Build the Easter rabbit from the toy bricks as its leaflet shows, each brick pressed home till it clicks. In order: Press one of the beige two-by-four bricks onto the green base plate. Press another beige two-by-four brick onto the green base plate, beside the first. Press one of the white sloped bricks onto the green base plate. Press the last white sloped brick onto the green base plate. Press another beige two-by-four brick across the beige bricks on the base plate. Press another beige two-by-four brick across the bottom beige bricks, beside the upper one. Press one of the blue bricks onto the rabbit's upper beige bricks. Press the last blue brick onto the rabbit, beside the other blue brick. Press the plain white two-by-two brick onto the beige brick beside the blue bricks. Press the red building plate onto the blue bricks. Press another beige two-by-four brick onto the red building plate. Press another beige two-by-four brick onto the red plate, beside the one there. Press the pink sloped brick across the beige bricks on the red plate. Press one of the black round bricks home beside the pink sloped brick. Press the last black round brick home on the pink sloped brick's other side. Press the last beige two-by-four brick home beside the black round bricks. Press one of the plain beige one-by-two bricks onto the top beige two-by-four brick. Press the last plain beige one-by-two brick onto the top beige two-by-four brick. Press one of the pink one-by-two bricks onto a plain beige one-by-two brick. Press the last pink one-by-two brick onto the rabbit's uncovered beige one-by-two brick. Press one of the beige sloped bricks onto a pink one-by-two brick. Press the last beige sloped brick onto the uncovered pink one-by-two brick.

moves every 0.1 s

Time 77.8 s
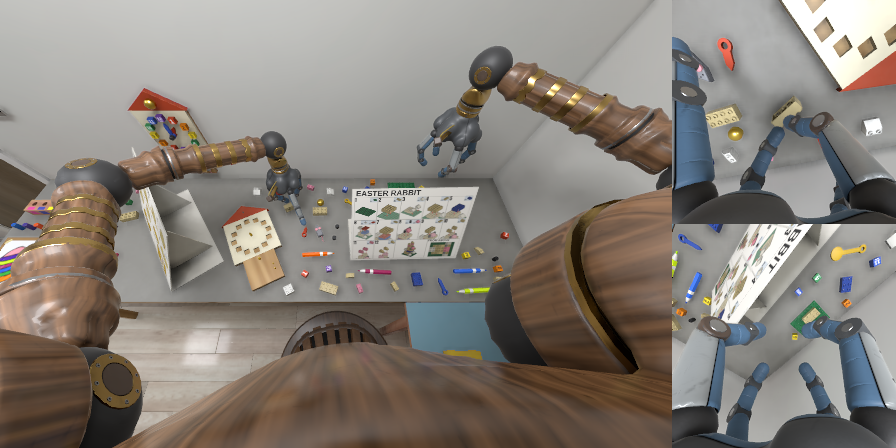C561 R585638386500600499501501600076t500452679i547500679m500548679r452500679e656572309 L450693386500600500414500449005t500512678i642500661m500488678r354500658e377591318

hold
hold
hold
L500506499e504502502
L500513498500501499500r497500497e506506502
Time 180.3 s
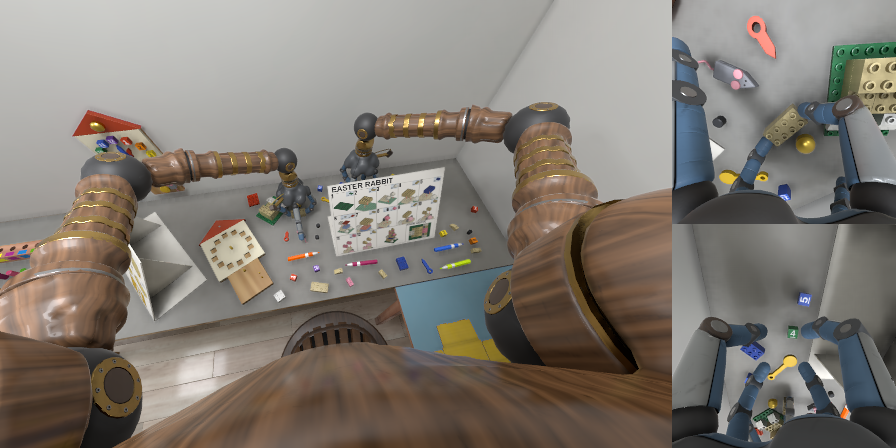C561 R523688402500600500453500412072t500454679i546500679m500546679r455500679e608582352 L458708379502600492402500478058t500540678i641500662m500462678r357500660e386592323

L500500499t500471486i493500505m500539479r508500506
L500501499t500472486i494500504r508500506
L500502499i496500503r508500506
Li499500500r508500505
Li501500499r508500505
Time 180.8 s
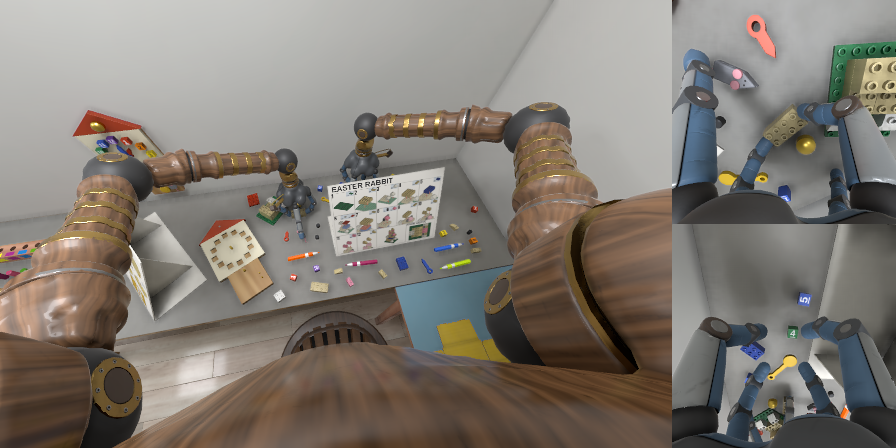C561 R523688402500600500453500412072t500454679i546500679m500546679r455500679e608582352 L458709379502600492402500478056t500538678i627500672m500462677r369500669e386593323

Li501500499r508500505
Lr508500505
Lr509500505
hold
Lr506500503
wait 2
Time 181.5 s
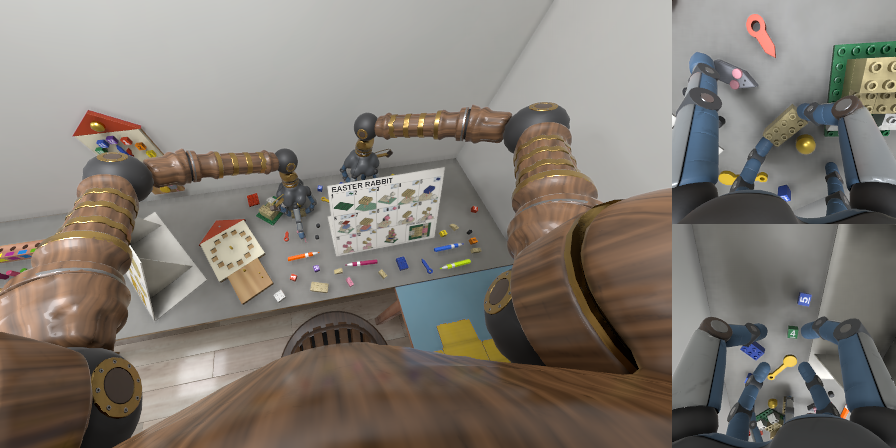C561 R523688402500600500453500412072t500454679i546500679m500546679r455500679e608582352 L458709379502600492402500478056t500538678i624500674m500462677r380500675e386592323

L499499498
L499496498
L500490499e501494502
L499484499500499500500e500490503
L496479499500496500500e496489501
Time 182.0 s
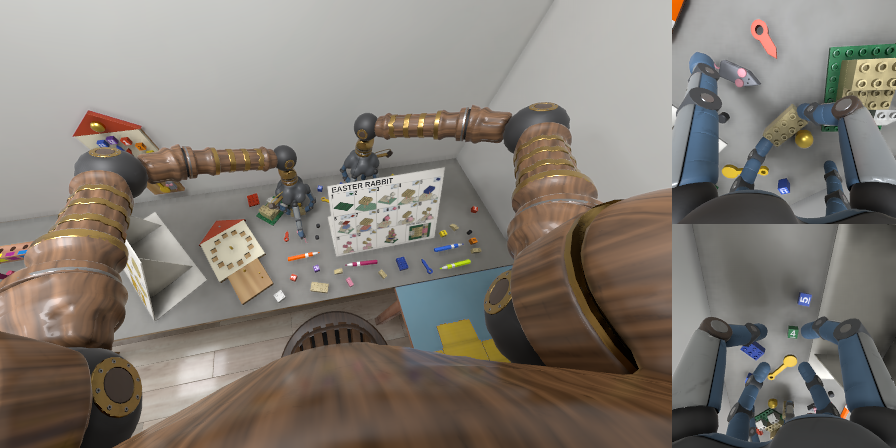C561 R523689402500600500453500412072t500454679i546500679m500546679r455500679e608582352 L458704379502600492403500477057t500538678i624500674m500462677r383500677e385589323

L492478499500493500500
L491484500500488501500
L492492499500484501500
L493495500501482501500
L493495500501482501500e495498497
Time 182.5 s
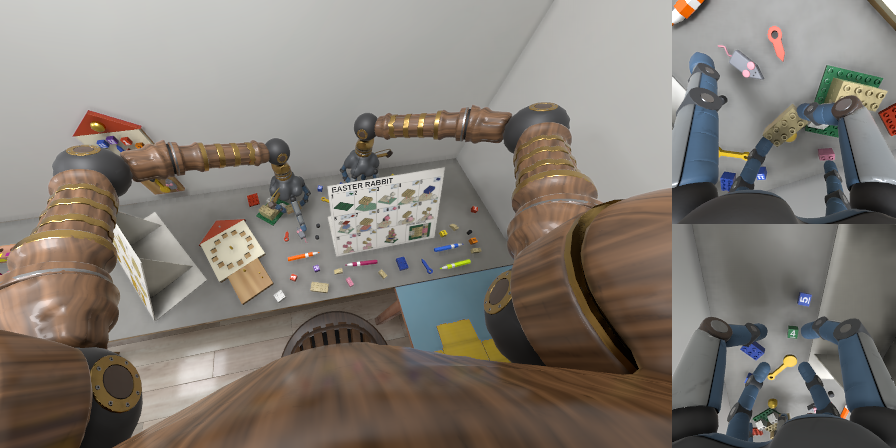C561 R523689402500600500453500412072t500454679i546500679m500546679r455500679e608582352 L454698379502600494413499451057t500538678i624500674m500462677r383500677e380586321

L494496499501482501500e497500498
L493496500501483500500e496502497
L493496500501483500500e496502497
L492496500501482501500e496501497
L493496499501482501500e496501497
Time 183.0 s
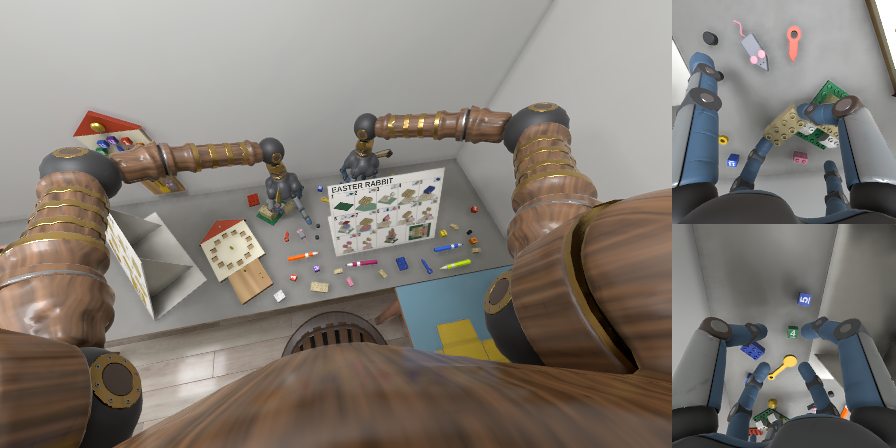C561 R523689402500600500453500412072t500454679i546500679m500546679r455500679e608582352 L450696380502600496435499424057t500538678i624500674m500462677r383500677e376585319

L493496499501482500500e496502497
L493497499501482500500e495502496
L493497500501483500500e497504497
L493497500500483500500e497503497
L493497499500482500500e496503496
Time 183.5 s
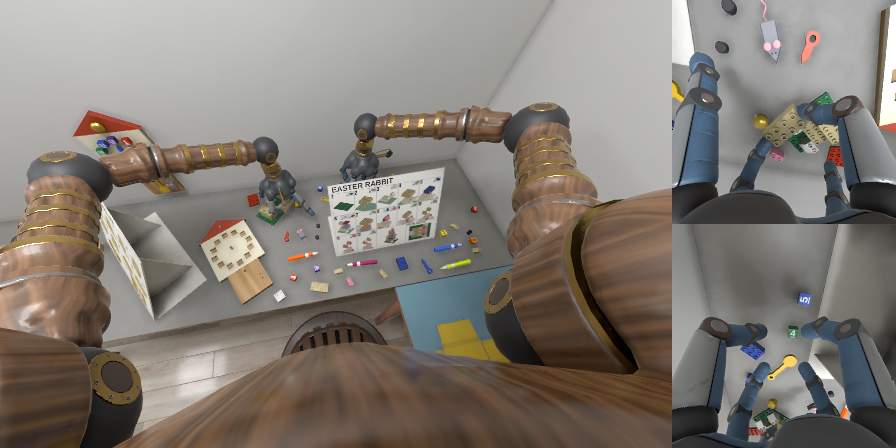C561 R523689402500600500453500412072t500454679i546500679m500546679r455500679e608582352 L446695380503600498465499406057t500538678i624500674m500462677r383500677e373585316

L492497500501482500500e496504496
L493497500501483500500e496503496
L493497499501483500500e496503496
L493497499501482500500e495503495
L492497500501482499500e495503495
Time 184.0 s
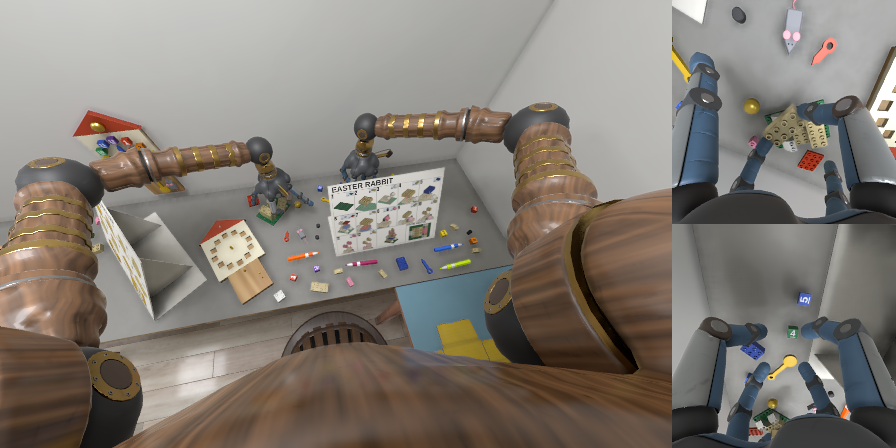C561 R523689402500600500453500412072t500454679i546500679m500546679r455500679e608582352 L442694381503600501499501400057t500538678i624500674m500462677r383500677e369586313

L493497500501482499500e496503496
L493497499501482499500
L493498499501483500500
L493498500500483500500
L493498499500482499500
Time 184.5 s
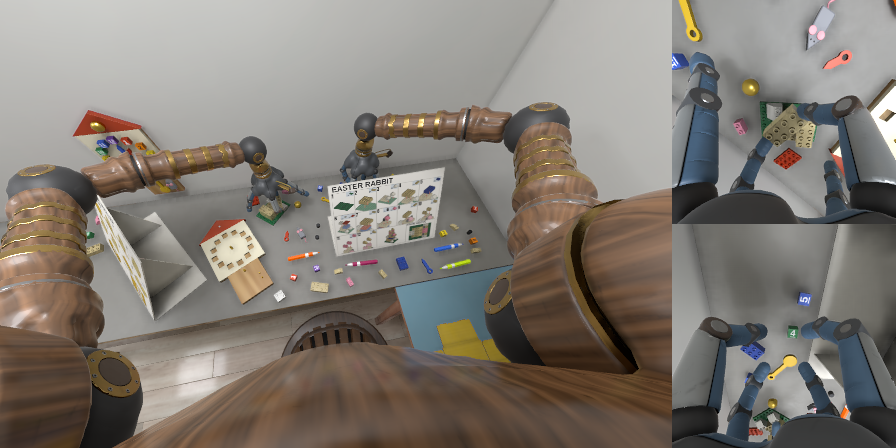C561 R523689402500600500453500412072t500454679i546500679m500546679r455500679e608582352 L438692381504600503534502406057t500538678i624500674m500462677r383500677e366588309

L492497499501482499500e496504495
L492497500501483499500e496501496
L493498500501483499500e497503496
L493498500501482499500e497506495
L493498500501482499500e497506495
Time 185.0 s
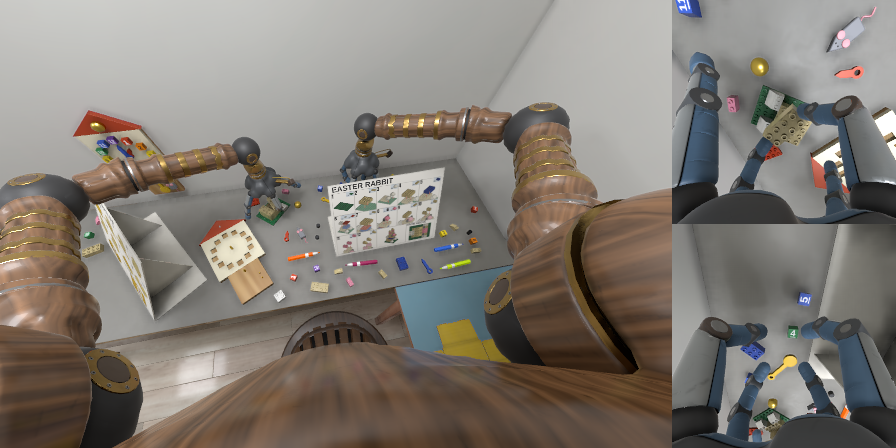C561 R523689402500600500453500412072t500454679i546500679m500546679r455500679e608582352 L434692382504600506564502423057t500538678i624500674m500462677r383500677e362589305

L493498499500482498500e497506495
L493498499500482498500e497506495
L491499500501483499500e497505495
L490502500501485499500
L489504500501488499500
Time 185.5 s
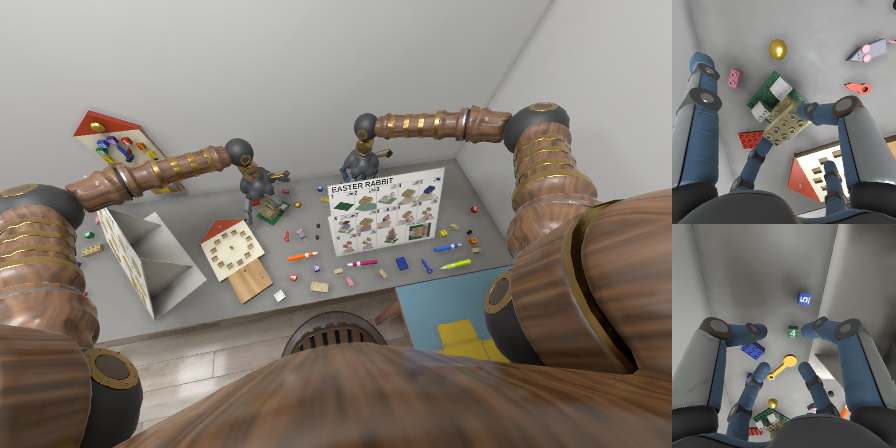C561 R523689402500600500453500412072t500454679i546500679m500546679r455500679e608582352 L430692382504600508584501446057t500538678i624500674m500462677r383500677e360592301

L492508500500493499500
L497510499500498500500
L501507499
L501502499
hold
hold
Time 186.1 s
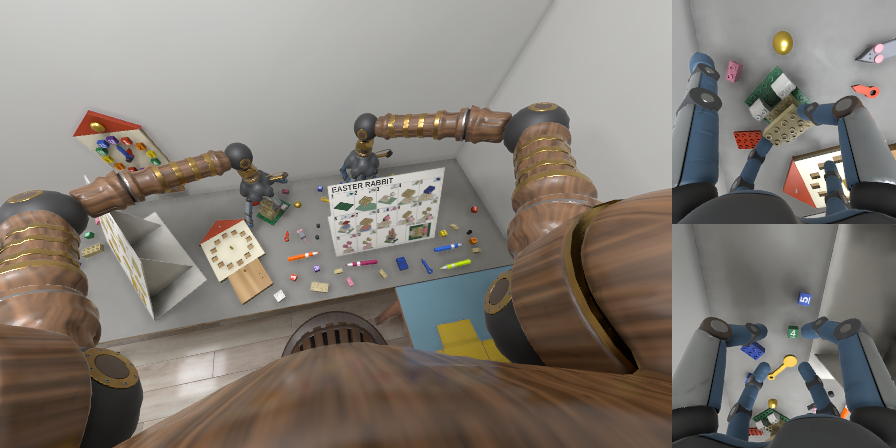C561 R523689402500600500453500412072t500454679i546500679m500546679r455500679e608582352 L428696382504600509587500451057t500538678i624500674m500462677r383500677e359595300

hold
hold
hold
L501503502
L502507504499500500500
L503509504498501500500
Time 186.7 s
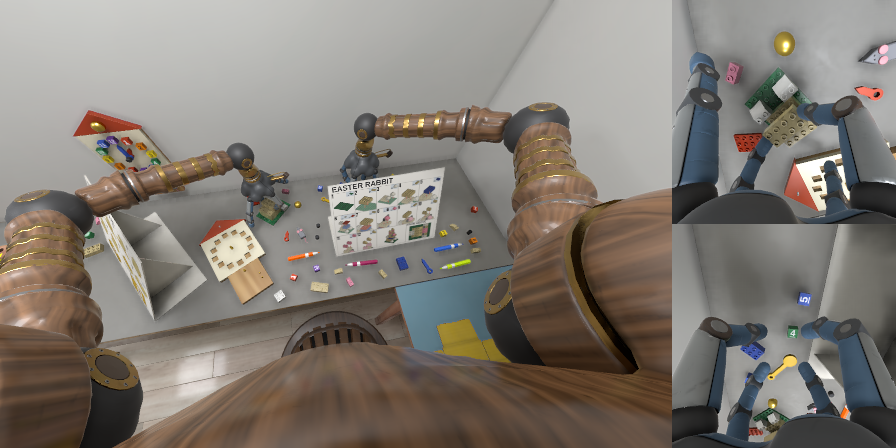C561 R523689402500600500453500412072t500454679i546500679m500546679r455500679e608582352 L429698383504600507587500451056t500538677i624500674m500462677r383500677e361596301

L503509503
L502509501
L500509499e504504503
L499509498
L499509498
